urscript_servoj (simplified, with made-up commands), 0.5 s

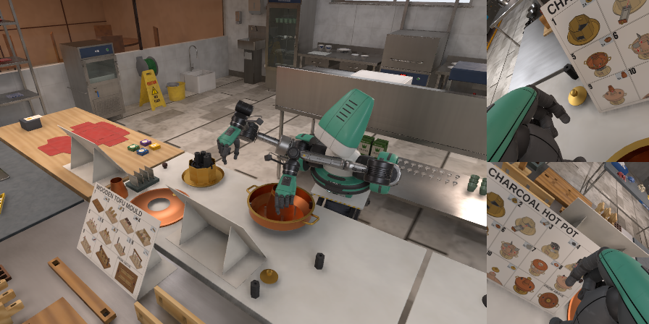R joints 146 62 -86 89 85 -99 34, 543 -351 337, 0 0 -100, 98 -17 1, 28, tips 15 17 124, 15 77 125, 7 43 74, -10 40 66, -21 39 60. L joints 134 3 -93 80 80 -92 86, 555 -101 194, 1 0 -100, -98 -19 -1, 31, tips 15 -15 124, 15 -79 125, 6 -44 74, -10 -41 66, -21 -39 60. Torso joints 132. Base. Camera 1520 336 981, -74 -47 -48, -53 85 0
right: servoj([2.5426, 1.0835, -1.4981, 1.5461, 1.4916, -1.7305, 0.5898])
right: rq_move(180)
right: set_thumb([0.015, 0.017, 0.124])
right: set_index([0.015, 0.077, 0.125])
right: set_middle([0.007, 0.043, 0.074])
right: set_ring([-0.010, 0.040, 0.066])
right: set_little([-0.021, 0.039, 0.060])
left: servoj([2.3450, 0.0527, -1.6146, 1.3908, 1.4036, -1.6051, 1.5036])
left: rq_move(173)
left: set_thumb([0.015, -0.015, 0.124])
left: set_index([0.015, -0.079, 0.125])
left: set_middle([0.006, -0.044, 0.074])
left: set_ring([-0.010, -0.041, 0.066])
left: set_little([-0.021, -0.039, 0.060])
set_torso([0.132])
set_base([0.000, 0.000, 0.0000])

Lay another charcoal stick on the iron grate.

right: servoj([2.5435, 1.0928, -1.4968, 1.5503, 1.4923, -1.7298, 0.5862])
right: rq_move(178)
right: set_index([0.015, 0.076, 0.125])
right: set_ring([-0.010, 0.040, 0.065])
right: set_little([-0.021, 0.039, 0.059])
left: servoj([2.3470, 0.0445, -1.6141, 1.3867, 1.4039, -1.6079, 1.5059])
left: set_ring([-0.010, -0.040, 0.066])
left: set_little([-0.021, -0.039, 0.059])
set_base([0.000, 0.063, 0.2137])
